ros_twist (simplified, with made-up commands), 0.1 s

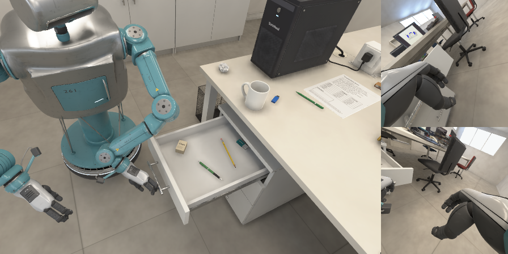R 596 -155 633, -2 32 -95, 95 29 8, 53, tips 15 13 124, 21 81 125, 4 81 125. L 578 118 490, 19 24 -95, -69 -66 -30, 38, tips 15 -19 124, 21 -74 125, 5 -71 125. Camera 1043 31 1367, -59 34 -73, 44 90 6

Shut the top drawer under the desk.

right_twist: {linear: {x: 0.000, y: 0.001, z: 0.000}, angular: {x: 0.00, y: 0.00, z: 0.00}}
right_gripper: {position: 0.053}
right_thumb: {thumb_x: 0.000, thumb_y: 0.000, thumb_z: 0.000}
right_index: {index_x: 0.000, index_y: 0.000, index_z: 0.000}
right_middle: {middle_x: 0.000, middle_y: 0.000, middle_z: 0.000}
left_twist: {linear: {x: 0.009, y: 0.219, z: -0.012}, angular: {x: 0.08, y: -0.13, z: 0.26}}
left_gripper: {position: 0.040}
left_thumb: {thumb_x: 0.000, thumb_y: 0.000, thumb_z: 0.000}
left_index: {index_x: 0.000, index_y: 0.000, index_z: 0.000}
left_middle: {middle_x: 0.000, middle_y: -0.009, middle_z: 0.005}
